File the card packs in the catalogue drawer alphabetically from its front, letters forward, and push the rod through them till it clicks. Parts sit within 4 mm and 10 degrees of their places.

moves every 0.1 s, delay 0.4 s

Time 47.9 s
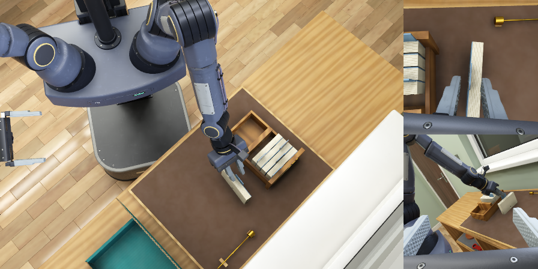C570 R401751338599507509505540408110e343687383 L531811326531585457419500442026e499691384

hold
hold
hold
L500500501
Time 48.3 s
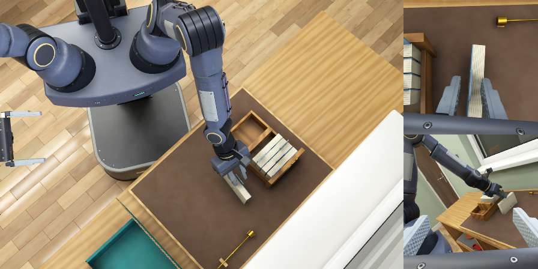C570 R401751338599507509505540408110e343687383 L533816323531585457419500442026e503695380

L500499501
L500495501
L500488501
L500477501
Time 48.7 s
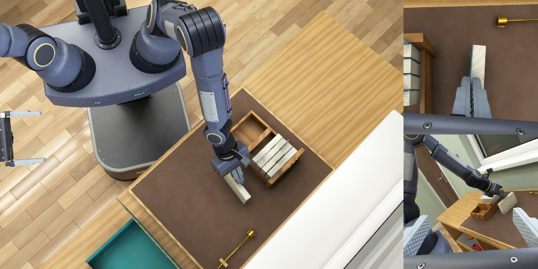C570 R401751338599507509505540408110e343687383 L533816323531585457419500442001e504695380

L500467501
L500457501
L500451501500501500500
L503449504500506500500
L508455509500513500500
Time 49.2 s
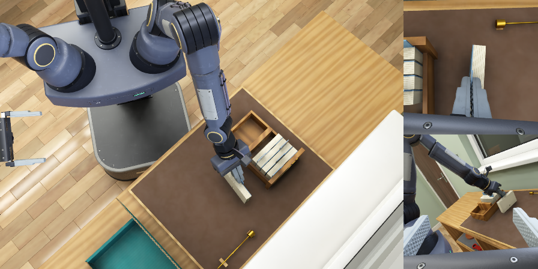C570 R401751338599507509505540408110e343687383 L534811323531585457419500442001e499692382

L514472516500522500500
L516489520500529500500
L518498523500533500500
L517499523499533499500
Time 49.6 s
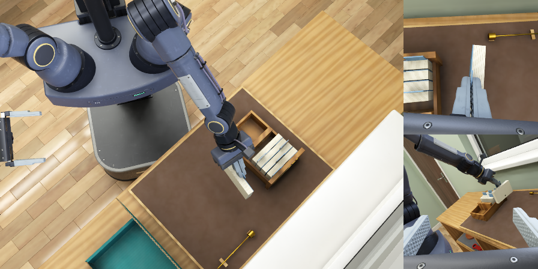C570 R401751338599507509505540408110e343687383 L533792324529585456417500445001e477686387

L516498523499533499500
L516498524499533500500
L517499525500534500500
L517500526500534500500
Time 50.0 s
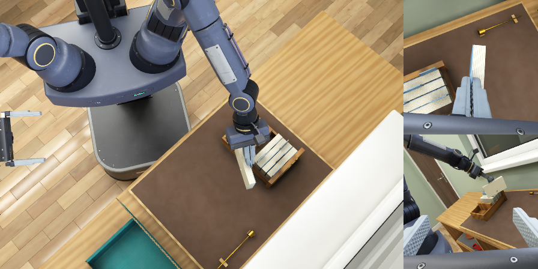C570 R401751338599507509505540408110e343687383 L539786331510585449402499480001e497680403

L515500525500533500500
L515500526499532500500
L512507521499525500500
L509515515500518500500
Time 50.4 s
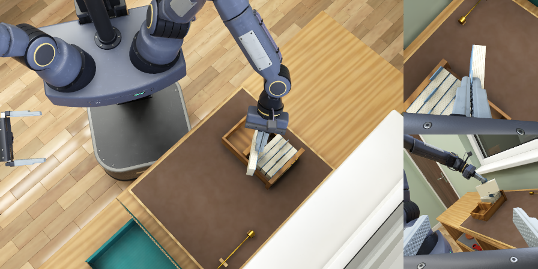C570 R401751338599507509505540408110e343687383 L546785341486585449404500527001e511682408

L504517508500510500500
L501513503500504500500
L500507502
hold
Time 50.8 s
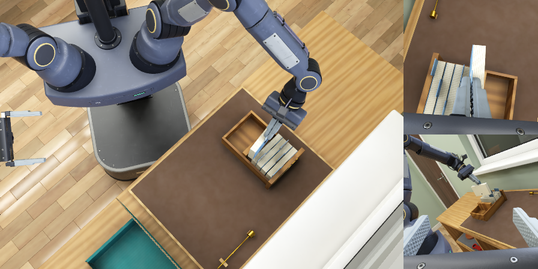C570 R401751338599507509505540408110e343687383 L553786351466585459424500565001e520688404

hold
hold
L499502500
L499506500
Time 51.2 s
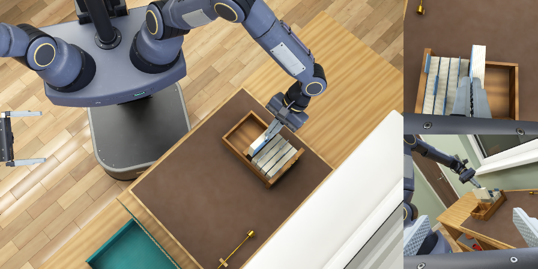C570 R401751338599507509505540408110e343687383 L554792352462585463431500572001e523692401

L499509500
L500510501
L500512501
L500513500
L500517500
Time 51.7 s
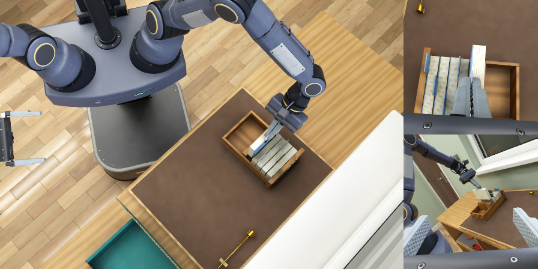C570 R401751338599507509505540408110e343687383 L554794352462585463430500572001e524692400

L500519501
L500521501
L500520501
L500519501
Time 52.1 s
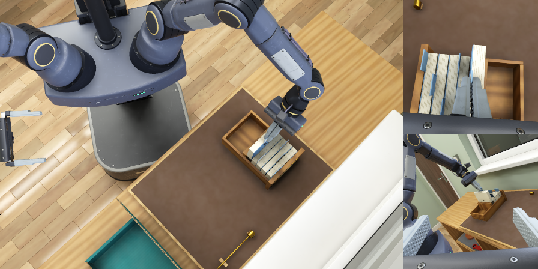C570 R401751338599507509505540408110e343687383 L554799352462585463430500572001e525695398

L499516501
L499513501
L499509501
L500505501
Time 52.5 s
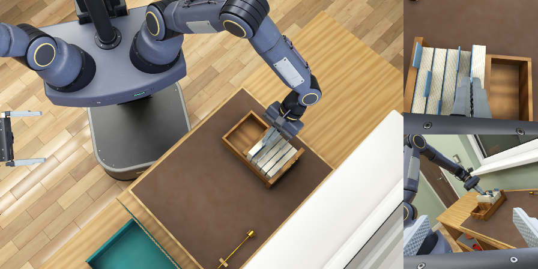C570 R401751338599507509505540408110e343687383 L554808352462585463430500572001e529699395

hold
hold
hold
L500499501
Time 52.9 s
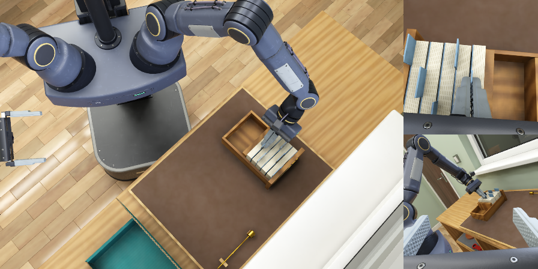C570 R401751338599507509505540408110e343687383 L554814352462585463430500572001e531703393

hold
hold
hold
L500499501500500500511
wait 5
R501500501500500500460 L500498501
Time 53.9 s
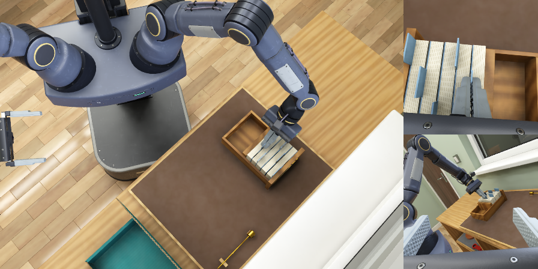C570 R401751338599507509505540408110e343687383 L554814352462585463430500572001e531703393

R505502503499499501460 L502495503
R513505505498497502460 L504490506
R522509507498494504460 L509481510
R533514509497492505460 L513472510499500501514
R543518512495490507460 L518463505497498503500
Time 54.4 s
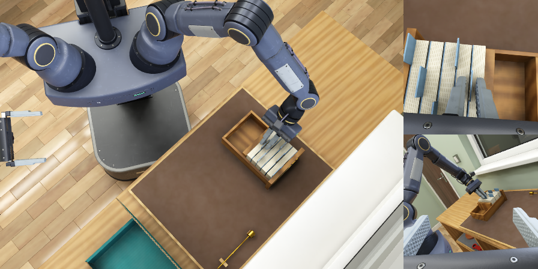C570 R402751338599507509505540408110e343687383 L554814352462585463430500572012e531703393

R551522514493489508470 L523458499495495505500
R555524515493488509500 L526458491493492507500
R558525515492487509500 L526461485491491508500
R558525514492487509500 L521468485492493507500
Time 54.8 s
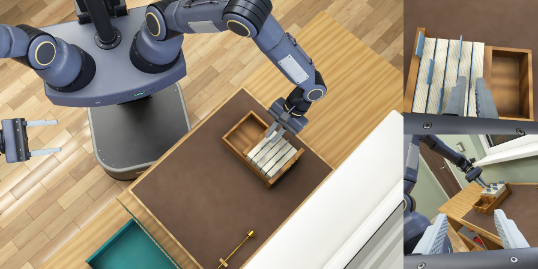C570 R413756341598513517511537408054e344687380 L558805355461584462430500571012e530700396

R558526515491488509500 L516474489493495505500
R557525514491488508500 L510483493495496503500
R557525514491488508500 L505490497
R558525513491489508500 L501496499499499501500
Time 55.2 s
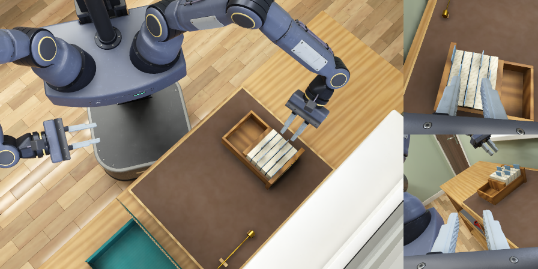C570 R436766347590528533525529407031e348691369 L569788351458575449423500563026e532699401

R558525513490489508500 L500498500
R557525513490489507500
R558525512489489507500
R557525512489490507500
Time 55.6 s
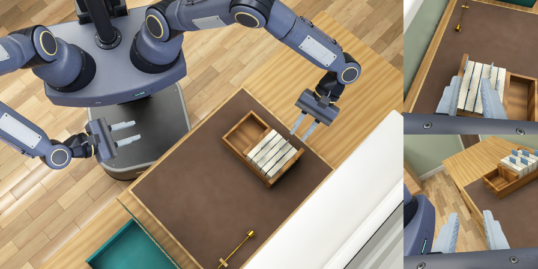C570 R461777353579542544538521410031e362696354 L573782348458571444420500560026e534700402

R558525512489490506500
R557525512489490506500
R557524511489490505500
R557524511488490505500
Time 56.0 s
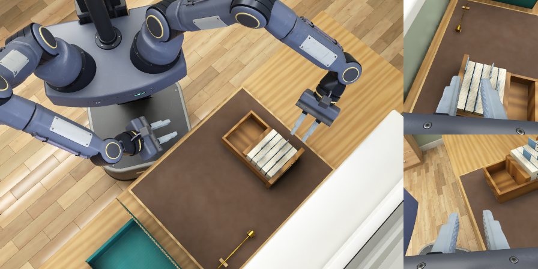C570 R485788358566557549551513415031e386701345 L573782348458571443420500560026e534700402

R554527511489491504500
R546531511491493503500
R533534511494496502500
R521534510
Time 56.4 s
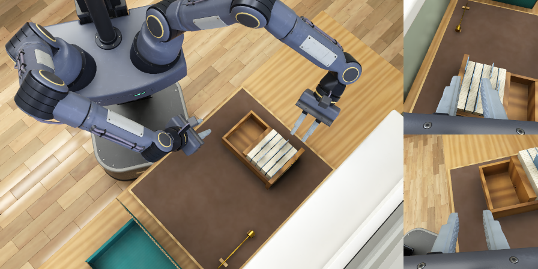C570 R509798363554569548563506422031e414708348 L573782348458571443420500560026e534700402

R512530509
R506522506
R503513504
hold
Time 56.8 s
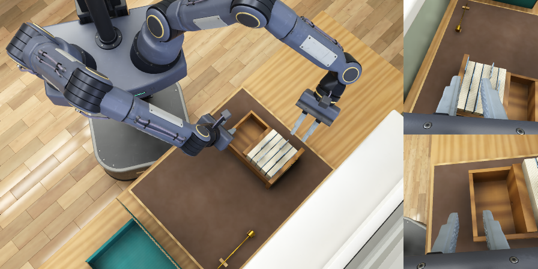C570 R527811367546577545570501428031e437719357 L573782348458571443420500560026e534700402

hold
hold
hold
hold
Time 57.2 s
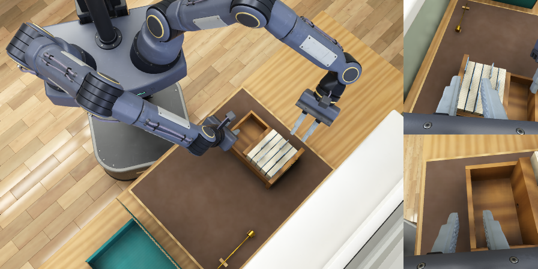C570 R530820370546577545569500428031e442727357 L573782348458571443420500560026e534700402

hold
R498498501 L498499501
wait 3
R500503503
R503507505
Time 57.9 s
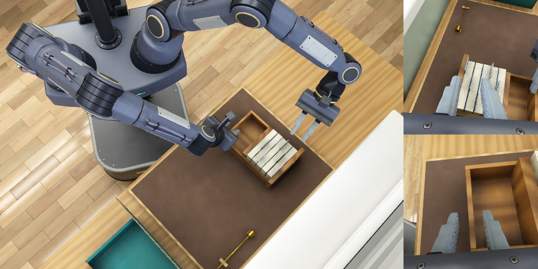C570 R530820370546577545569500428031e442727357 L573782348458571443420500560026e534700402

R506511508
R508514509
R509516510
R509516510
R507512509
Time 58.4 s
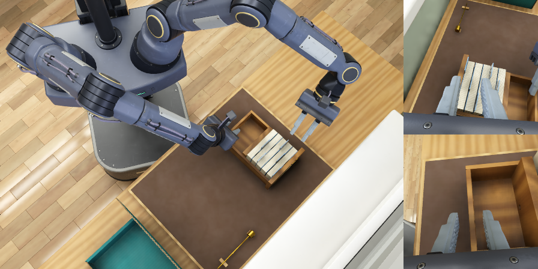C570 R531822371546577545569500428031e442728357 L573782348458571443420500560026e534699402

R504509506499500500468
R501504504
R500501501
hold
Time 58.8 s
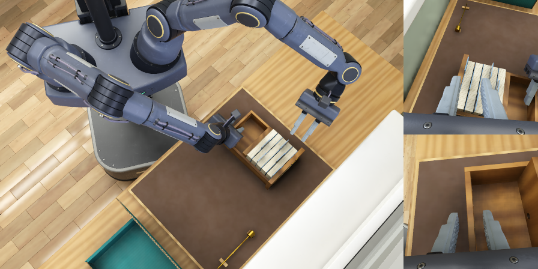C570 R535828375546577545569500428031e447734359 L573782348458571443420500560026e534699402

hold
hold
R498499501500499500500
R495499500500498500500
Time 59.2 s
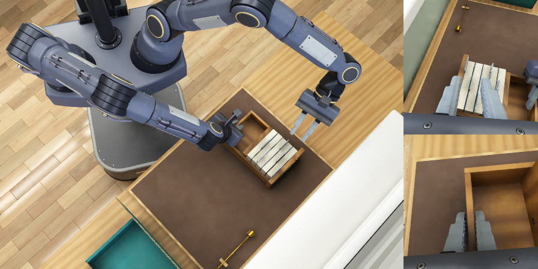C570 R536830376546577544569500428008e448736361 L573782348458571443420500560026e534699402

R491499499500495500500 L498499500500500500508
R483499496500491500500 L495500497500500499500
R476499494500487500500 L491502494501501498500
R470499492501483500500 L485504488502501497500
R469498490500481500500 L479507481504502495500
R468498488500480500500 L471511474505503493500
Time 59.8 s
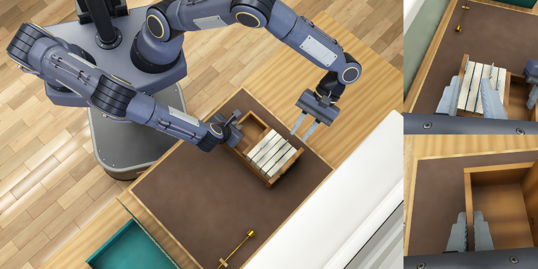C570 R535830375545577545571500430008e448736360 L573782348457571443420500560026e534699402

R469498485501480500500 L465514468506503492500
R471498485501481499500 L461516464506503491500
R472498484500481500500 L459517462507504490500e475498473
R473498481500480500500 L459517461507504490500e472501470
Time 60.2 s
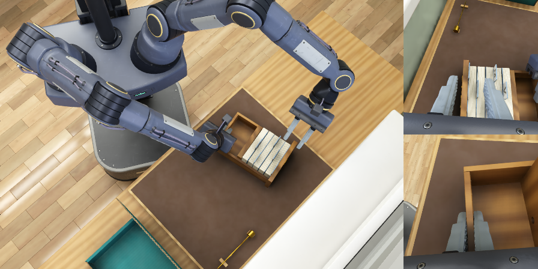C570 R525831371535577553583500445008e444736355 L568784343460574446421501561034e531698400

R474498479500480500500 L457517459506503490500
R477498480500481500500 L458517460506503489500
R481498482501483500500 L459517460506503489500
R486498487501487500500 L465520460505503490500
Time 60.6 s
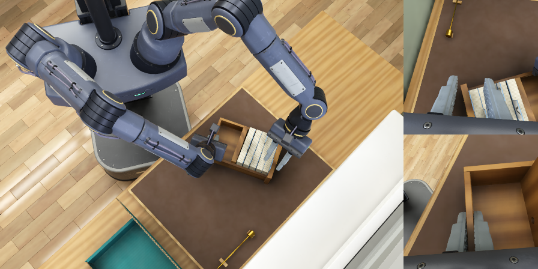C570 R514831364521577560594500467008e441739351 L553791328467583455424505565034e522695393

R490498493500491500500 L475524464504502492500
R494498497 L492527471503501495500
L506529477
L515530482
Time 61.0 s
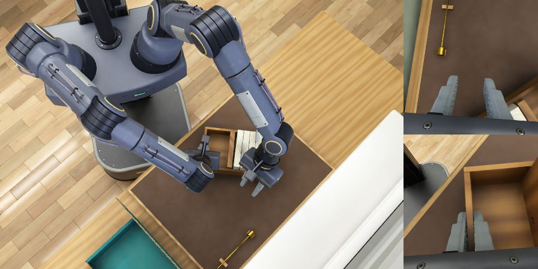C570 R505830355506577564600500490008e441745349 L536799311478591465429510570034e509697380

L516530483
L516528484
L514525486
L510517491
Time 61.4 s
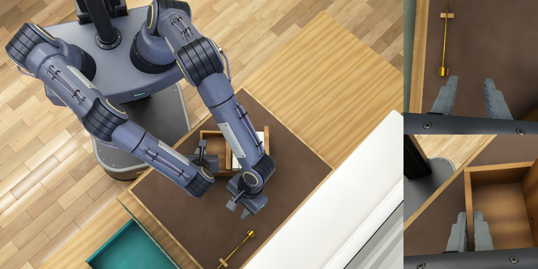C570 R503830353502577564600500497008e441747349 L531810298485594470431512571034e503709367

L505511494
L502504497
hold
hold
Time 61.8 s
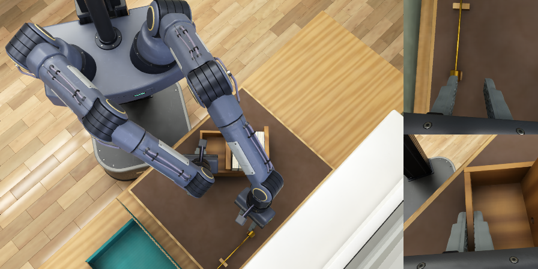C570 R503830353502577564600500497008e441747349 L538823291484594470431511571034e509722361

hold
L500501499
L502504497
L504508495
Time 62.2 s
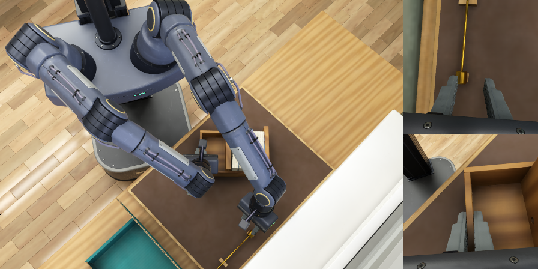C570 R503830353502577564600500497008e441747349 L540826289484594469431512571034e510727360

L505511493
L505513494
L503513496
L501511498
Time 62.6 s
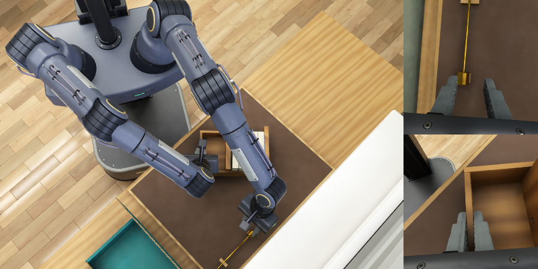C570 R503830353502577564600500497008e441747349 L541827288484594469431512571034e511728359

L499507499499500500466
L499503500
hold
hold
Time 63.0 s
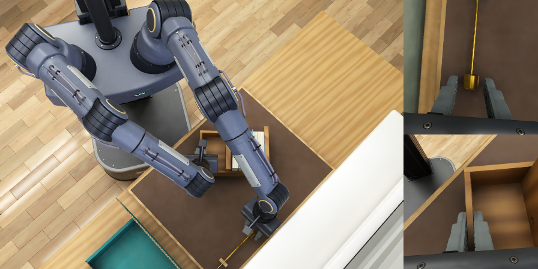C570 R503830353502577564600500497008e441747349 L543833285484594470431512571034e513735358

hold
hold
L499498502
L499493502
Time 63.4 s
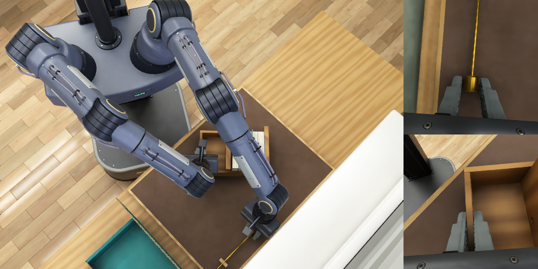C570 R503830353502577564600500497008e441747349 L543835285484594469431512571019e513737357

L497487502
L492478507
L486471513
L482464518
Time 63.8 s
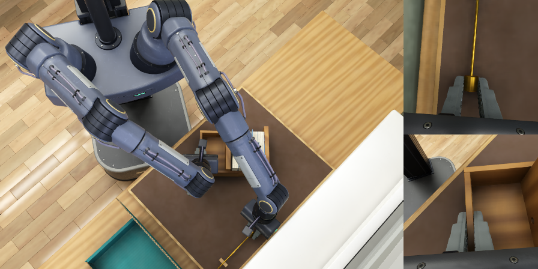C570 R503830353502577564600500497008e441747349 L543835285484594469431512571018e513737357

L479462522e481458512
L478461523e480459515
L479462523e483462518
L486464526500503499500e491465522
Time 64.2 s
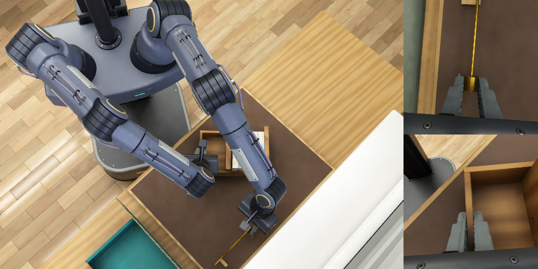C570 R503830353502577564600500497008e441747349 L539825288484594468431512571018e511728359

L498468529499505498500
L521481531498510498500
L542492534496515497500
L555499536495517496500
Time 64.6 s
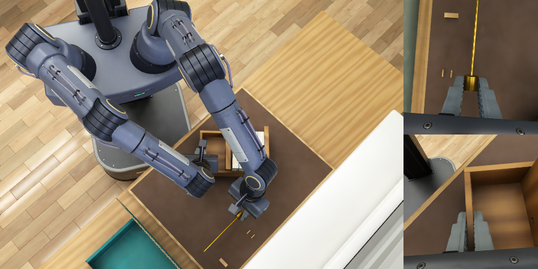C570 R503830353502577564600500497008e441748349 L531810298484594468431513571018e504710366

L555499535494517496500
L556499535494517497500
L556499535494517497500
L554499535494517497500
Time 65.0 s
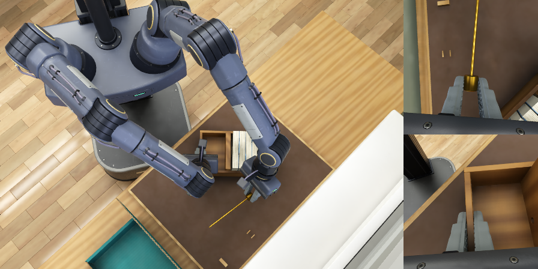C570 R503830353502577564600500497008e441747349 L542804311483593467444518581018e509701376

L554498535493517497500
L555499536493518498500
L553500535493517499500
L550502534493516499500
